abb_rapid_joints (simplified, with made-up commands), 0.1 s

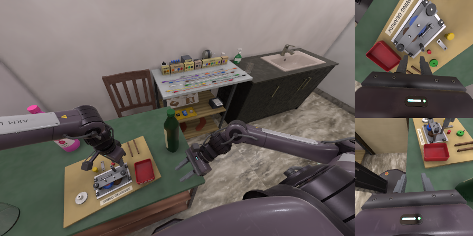R joints -3 70 -24 123 -52 12 29, 320 -132 91, 1 77 -64, 100 -1 0, 40. L joints 106 21 -128 97 -57 11 -63, 477 102 91, 0 0 -100, 75 66 0, 32. Torso joints 704. Base. Camera 128 -33 665, 62 -27 -73, -40 -92 0
T_ROB_R: MoveAbsJ [-2.6,70.1,-24.4,123.4,-51.9,11.6,29.3], v10, fine, tool0;
T_ROB_R: g_MoveTo 40.0;
T_ROB_L: MoveAbsJ [106.5,20.8,-127.6,97.5,-56.7,11.0,-63.4], v10, fine, tool0;
T_ROB_L: g_MoveTo 31.8;
Set_torso [704.3];
Set_base [0.0,0.0,0.0];

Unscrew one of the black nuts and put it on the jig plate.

T_ROB_R: MoveAbsJ [-2.6,70.1,-24.5,123.4,-52.0,11.6,29.3], v10, fine, tool0;
T_ROB_L: MoveAbsJ [108.2,20.5,-129.2,101.8,-54.8,10.1,-86.0], v200, fine, tool0;
